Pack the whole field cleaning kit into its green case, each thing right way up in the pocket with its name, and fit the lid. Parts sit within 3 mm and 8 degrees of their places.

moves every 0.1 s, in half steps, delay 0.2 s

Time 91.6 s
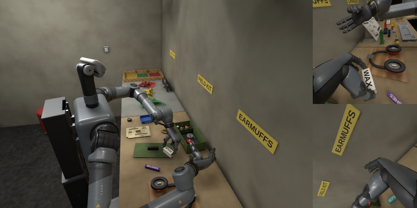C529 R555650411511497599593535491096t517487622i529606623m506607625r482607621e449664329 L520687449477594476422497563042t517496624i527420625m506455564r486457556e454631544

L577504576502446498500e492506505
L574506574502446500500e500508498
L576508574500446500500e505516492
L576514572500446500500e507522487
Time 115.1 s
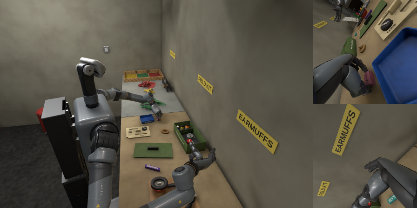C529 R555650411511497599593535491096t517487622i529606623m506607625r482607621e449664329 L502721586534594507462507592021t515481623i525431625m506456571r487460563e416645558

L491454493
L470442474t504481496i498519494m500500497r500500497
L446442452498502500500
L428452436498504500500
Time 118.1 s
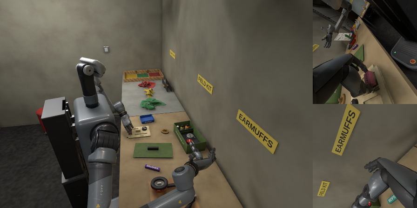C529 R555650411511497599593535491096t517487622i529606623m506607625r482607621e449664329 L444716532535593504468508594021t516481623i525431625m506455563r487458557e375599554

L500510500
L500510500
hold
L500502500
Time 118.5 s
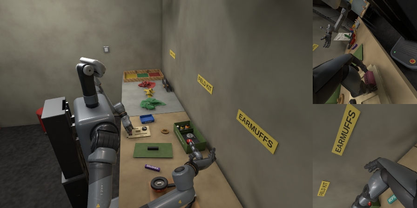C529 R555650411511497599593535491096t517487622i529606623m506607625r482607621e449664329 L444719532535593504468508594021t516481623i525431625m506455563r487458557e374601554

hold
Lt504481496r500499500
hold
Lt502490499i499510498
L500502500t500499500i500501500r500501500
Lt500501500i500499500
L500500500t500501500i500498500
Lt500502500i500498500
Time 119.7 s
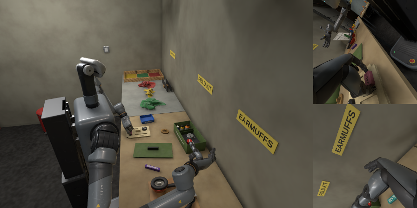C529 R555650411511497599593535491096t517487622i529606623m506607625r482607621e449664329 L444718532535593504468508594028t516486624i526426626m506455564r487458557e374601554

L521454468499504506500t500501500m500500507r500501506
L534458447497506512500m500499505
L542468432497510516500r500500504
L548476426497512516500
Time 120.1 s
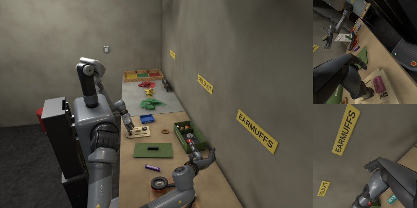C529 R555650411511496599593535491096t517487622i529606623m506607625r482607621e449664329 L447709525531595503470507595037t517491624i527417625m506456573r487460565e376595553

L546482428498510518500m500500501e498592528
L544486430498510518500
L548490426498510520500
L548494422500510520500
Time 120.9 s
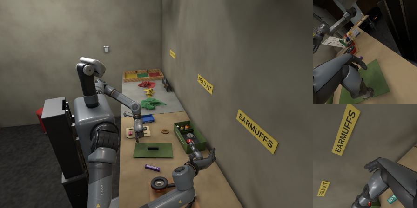C529 R555650411511497599593535491096t517487622i529606623m506607625r482607621e449664329 L466704494506600499484502599037t517490624i527417625m506456575r487460567e389629562

L549500420500510520500
L549502420502510518500
L549504420502512518500
L549508420502512518500
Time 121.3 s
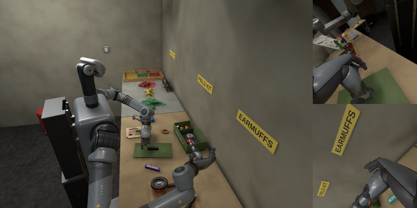C529 R555650411511497599593535491096t517487622i529606623m506607625r482607621e448664329 L477704475489599501493498600037t517490624i527417625m506456575r487460567e421647557

L549510420504510518500
L547512420503510516500
L547516420503510516500
L542522426503510514500
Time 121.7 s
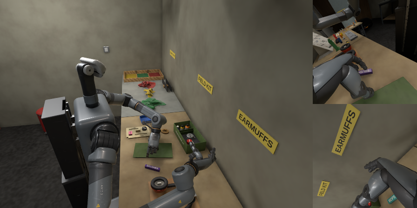C529 R555650411511497599593535491096t517487622i529606623m506607625r482607621e448664329 L488707458475597505502495600037t517490624i527417625m506456575r487460567e444653542

L535526439503506510500
L526528456501504506500
L514528477
L505522492
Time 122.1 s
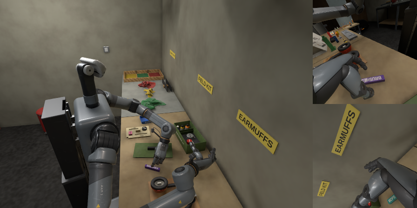C529 R555650411511497599593535491096t517487622i529606623m506607625r482607621e448664329 L495711446467594509508493599037t517490624i527417625m506456575r487460567e456655529

L502512498
L500504500
hold
hold
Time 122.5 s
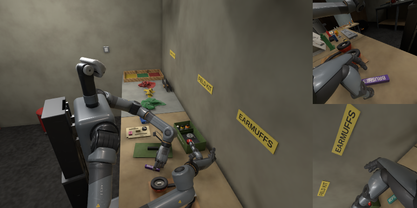C529 R555650411511497599593535491096t517487622i529606623m506607625r482607621e448664329 L496715443467594508508494599037t517490624i527417625m506456575r487460567e458657524

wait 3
L494516502500500502500t500497500i499505500
L488530503t500491500i499510500
L486530503t500490500i499512500
L490524503t500490500i499512500
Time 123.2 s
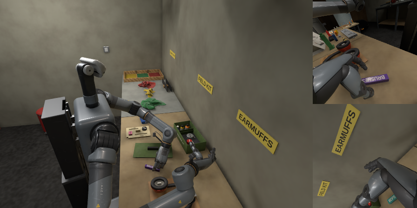C529 R555650411511497599593535491096t517487622i529606623m506607625r482607621e449664329 L495718444466594508508494599032t517488624i526422625m506456575r487460567e457658524

Lt500491500i499511500
L498504500t500491500i499510500
Lt500490500i499505500
Lt500499500i500501500
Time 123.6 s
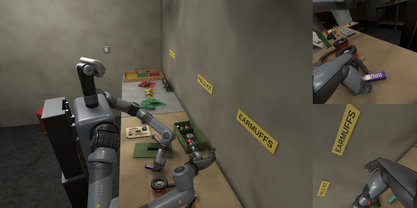C529 R555650411511497599593535491096t517487622i529606623m506607625r482607621e449664329 L494721444466594508508494599015t517477624i525434625m506456575r487460567e456660524

Lt501495498i500506498m500500499r500500499
Lt500498500i500502500m500501500r500501500
Lt501496499i500503499m500501500r500501500
Lt501490498i499508498m500500498r500500498
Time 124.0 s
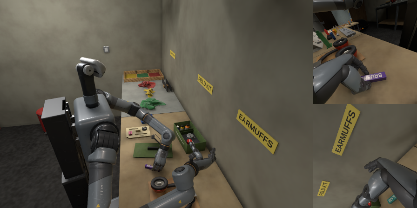C529 R555650411511497599593535491096t517487622i529606623m506607625r482607621e448664329 L493722444466594508508494599007t517471623i525440624m506456574r487460566e456660524

Lt502484495i499515494m500500497r500500497
Lt502484495i499516494m500500497r500500497
L500496500t503483495i499516493m500500497r500500497
L498476502t503484495m500500497r500500497
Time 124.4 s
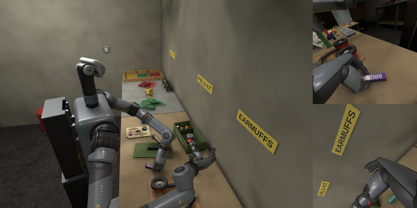C529 R555650411511497599593535491096t517487622i529606623m506607625r482607621e448664329 L493722444466594508508494599003t516469623i525441624m506456572r487460564e456660524

L497456510500498500500m500500497r500500497
L489446539502492500500m500500497r500500497
L480444570502486500500
L474454593500482500500t505484495m500500497r500499497
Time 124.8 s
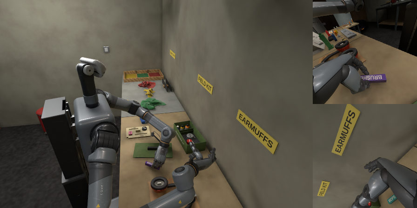C529 R555650411511496599593535491096t517487622i529606623m506607625r482607621e448664329 L492714448467594508506493600003t515468623i525441624m506456568r487460560e454656530

L469466603500480500500
L467478607500480500500m500500497
L467484607500482502500m500499498r500499499
L467490609500482502500
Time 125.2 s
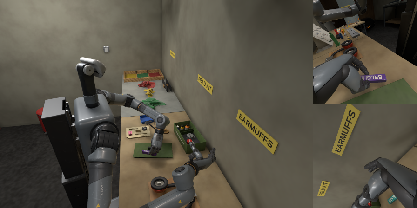C529 R555650411511497599593535491096t517487622i529606623m506607625r482607621e448664329 L486706469467594503491493599003t515468623i525441624m506456565r487459557e438650548

L469494609502482500500
L467498609502480500500
L467500609500480502500
L467506609500482502500
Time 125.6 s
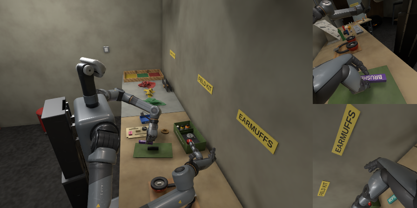C529 R555650411511497599593535491096t517487622i529606623m506607625r482607621e448664329 L480704490467594500479493598003t515468623i525441624m506455564r487458557e423645557

L469510609502482500500
L469516609502480500500
L471522605502482500500
L475530588502486500500
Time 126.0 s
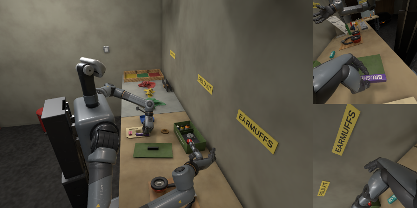C529 R555650411511496599593535491096t517487622i529606623m506607625r482607621e448664329 L472706516467594495463492593003t515468623i525441624m506455564r487458557e402636562

L480536568502490500500t506483495r500499500
L489536539
L497530514500498502500
L500520502
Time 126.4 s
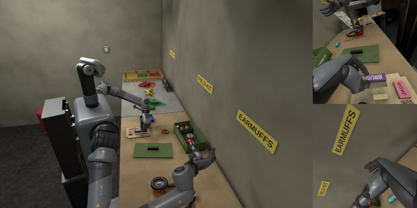C529 R555650411511497599593535491096t517487622i529606623m506607625r482607621e449664329 L468713531468594493456492589004t516469623i525441624m506455564r486458557e396634562

hold
hold
hold
hold
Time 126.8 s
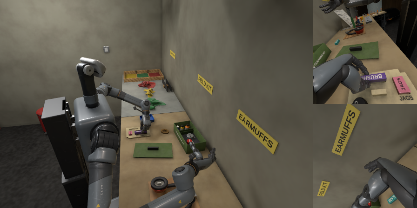C529 R555650411511497599593535491096t517487622i529606623m506607625r482607621e448664329 L468716531467594492456492589004t516469623i525441624m506455564r486457557e397636562

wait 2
L500502500
L502506500
L502510498
L502510498500502500500
L502510500
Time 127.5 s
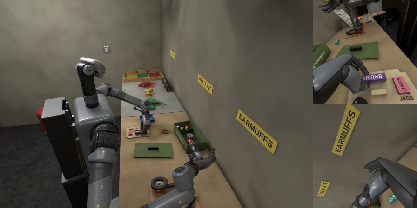C529 R555650411511497599593535491096t517487622i529606623m506607625r482607621e448664329 L468717531467594492456492589004t516469623i525441624m506455564r486457557e397637562

L502510502
L500510500
L500510500
L500508500
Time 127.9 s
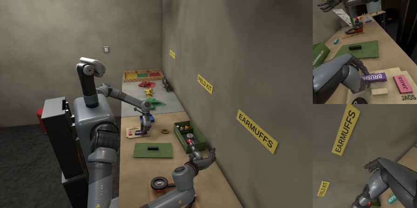C529 R555650411511497599593535491096t517487622i529606623m506607625r482607621e448664329 L468719531467594493456492590004t516469623i525441624m506455564r486457557e398638561

hold
hold
hold
Rm500499500
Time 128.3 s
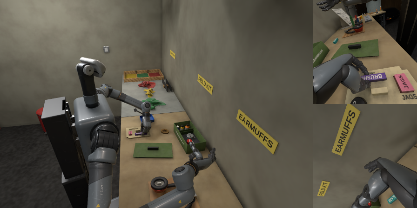C529 R555650411511497599593535491096t517487622i529606623m506607625r482607621e448664329 L468720531467594493456492590004t516469623i525441624m506455564r486457557e398639561

Rm500485500r501492501
Rm500453486r503463497
Ri500499500m500445466r505438472
Rm500457454r504446451
Rm500481464r502471455
Rr500493475
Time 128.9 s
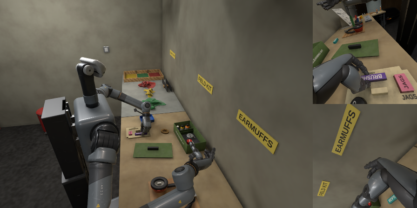C529 R555650411511497599593535491081t517487622i529606624m506563611r485569617e448664329 L468720531467594493456492590004t516469623i525441624m506455564r486457557e398639561

Rm500498494
Rr500500494
hold
R500496500504500502500
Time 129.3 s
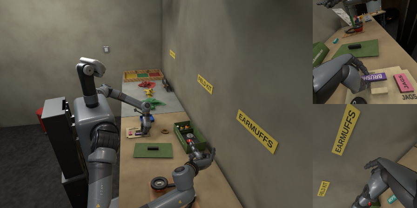C529 R555650411511497599593535491071t517487622i529605624m506544575r487539571e448664329 L468720531467594493456492590004t516469623i525441624m506455564r486457557e398639561

R502492502511500507500
R502490502517502513500
R502486502524504518500
R504482502530504524500
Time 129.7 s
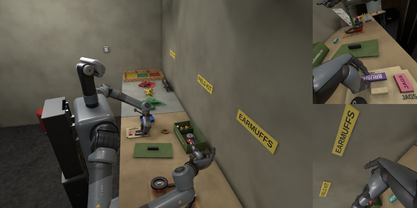C529 R555649411511493599592538493071t517487622i529605624m506544575r487540567e449665329 L468720531467594493456492590004t516469623i525441624m506455564r486457557e398639561

R506478501539502529500
R508476501545502534500
R510476499552502542500
R512474497556502547500
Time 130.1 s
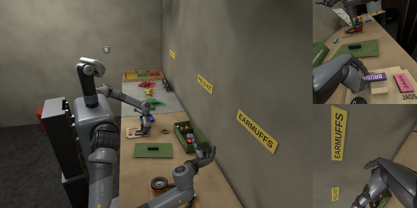C529 R557643411517470594583556503071t517487622i529605624m506544575r487540567e449666331 L468720531467594493456492590004t516469623i525441624m506455564r486457557e398639561

R514478497561500551500
R518482494567498557500
R519486492571498562500
R521492492574494566500
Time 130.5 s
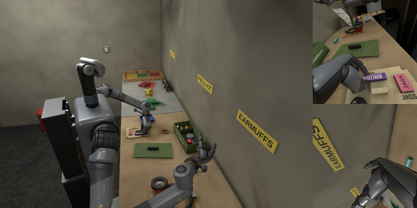C529 R560637410534441573558575533071t517487622i529605624m506544575r487540567e450668333 L468720531467594493456492590004t516469623i525441624m506455564r486457557e398639561

R522500494578492572500
R522506498583488575500
R518514502585486579500e506520518
R517520509585482581500e506520520
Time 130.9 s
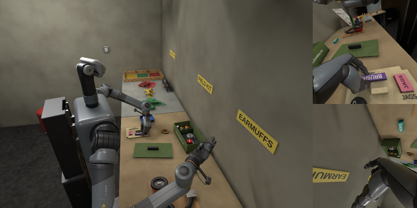C529 R566636407565434538518562576071t517487622i529605624m506544575r487540567e452671335 L468720531467594493456492590004t516469623i525441624m506455564r486457557e398639561

R515526515587480585500e507516517
R512530521590476587500e509514515
R506534528590474589500e507514515
R503536532588474589500e507512515
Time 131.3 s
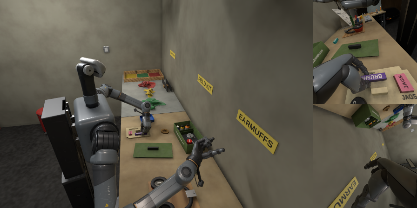C529 R571642409594468516484500599071t517487622i529605624m506544575r487540567e453675339 L468720531467594493456492590004t516469623i525441624m506455564r486457557e398639561

R501540534586474591500e507510511
R497544536584474595500
R493544539582476595500
R494542543576480596500
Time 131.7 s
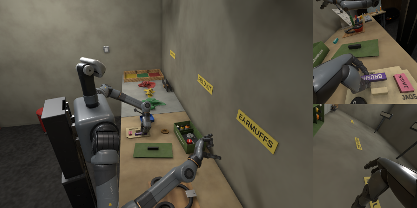C529 R572652416593520531492430571071t517487622i529605624m506544575r487540567e455677341 L468720531467594493456492590004t516469623i525441624m506455564r486457557e398639561

R496540547558486597500
R498536546534494591500e541480488
R497534538515500579500e547472484
R492532529506504572500e547470484
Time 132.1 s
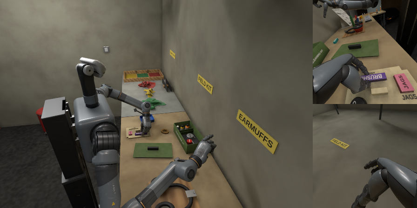C529 R569663427559554561545416530071t517487622i529605624m506544575r487540567e460675341 L468720531467594493456492590004t516469623i525441624m506455564r486457557e398639561

R484532523502508566500e543470484
R479532516497510560500
R477530508493512557500e535470489
R476528502492514551500e533470491
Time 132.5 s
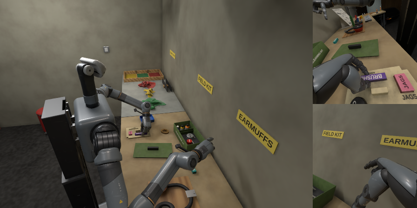C529 R567670433531572563580445524071t517487622i529605624m506544575r487540567e468671339 L468720531467594493456492590004t516469623i525441624m506455564r486457557e398639561

R476526498492514545500e529472491
R475524494489514539500e528476494
R477520494489514533500e524476494
R479516492490514527500e520480496
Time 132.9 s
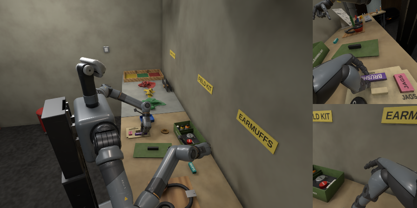C529 R560677434504582557597484516071t517487622i529605624m506544575r487540567e476664336 L468720531467594493456492590004t516469623i525441624m506455564r486457557e398639561

R483512489490512523500e516482497
R485510491491510517500e514486497
R489506493493506511500
R494504497497504508500
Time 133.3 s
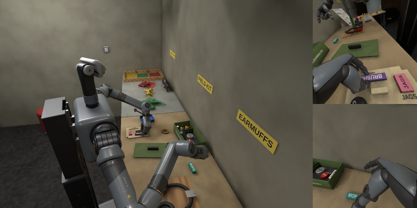C529 R556681432493586551600504506071t517487622i529605624m506544575r487540567e479660335 L468720531467594493456492590004t516469623i525441624m506455564r486457557e398639561

R498500498
hold
hold
Rt500503501i499492502 Lt504488496i499511496
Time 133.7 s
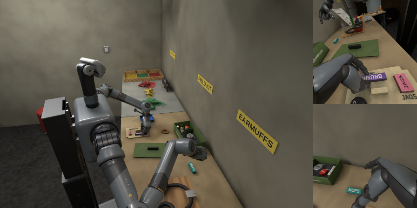C529 R554681431491586549600509503071t517487622i529605624m506544575r487540567e480659335 L468720531467594493456492590004t516469623i525441624m506455564r486457557e398639561

Rt500508502i499486502 L500502500t501496499i500503499
Rt500512502i499485501 Lt500501500i500499500
Rt500510501i499489500 L500498500t500501500i500499500
Rt500511500i500497500 Lt500502500i500499500
Rt500504500 L500492500t500502500i500498500
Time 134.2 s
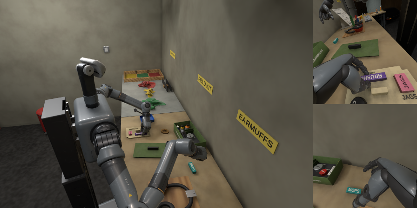C529 R554681431491586549600509503054t517497624i528590625m506544575r487540567e480659335 L468721531467594493456492590006t516470623i525439624m506455564r486457557e398639561

Rt500508501i499489500m500500499r500500498 L500474500500498502500t500503500i500498500
Rt500501500i500499500m500500499r500500499 L506452499498494502500t500502500
Rt500502499i500499499m500501500 L524440500495478506500i500497500m500501505r500501504
Rm500500501r500500501 L542438500493460513500m500500506r500502506
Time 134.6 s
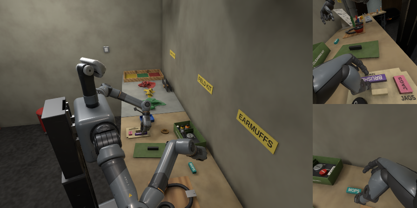C529 R554681431491586549600509503042t517505624i527583625m506544575r487540566e480659335 L468717531466594492455491589010t516473623i525437624m506455564r486457557e398638561

Rt500502500 L556442499491452517500i500497500m500500506r500502507
Rt500512500i499487499m500500499r500500499 L564446501487450517500m500500506r500501505
Rt500501500i500500501m500500499r500501500 L568450500485448515500m500500505r500500504
L570454500485446513500
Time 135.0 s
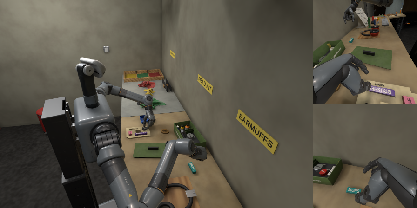C529 R554681431491586549600509503039t517508624i527583625m506544575r487540567e480659335 L480702531462589474429490570012t516473623i525434624m506456571r487460564e400634562

Rm500500501r500500501 L570456500485446511500
R500504502 L568458498483448509500m500500501
R499524508i500501499 L570458498483448509500
R499548516 L570460498483448507500
